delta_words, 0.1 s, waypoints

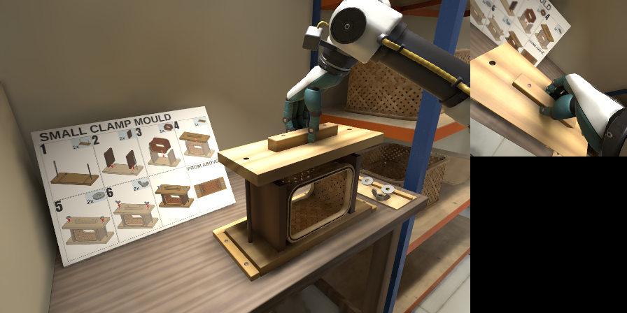R 139 149 497, 5 100 -8, -60 9 79, 22, tips 17 31 127, 24 69 125, 4 67 125, -12 66 122, -28 86 109. Base. Camera 379, -2 36 93, 100 6 0

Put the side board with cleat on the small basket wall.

R down 1 tipaway 1 tipleft 1 close 15t500533487i498485496m501486494r500496499l500501500 B500500500
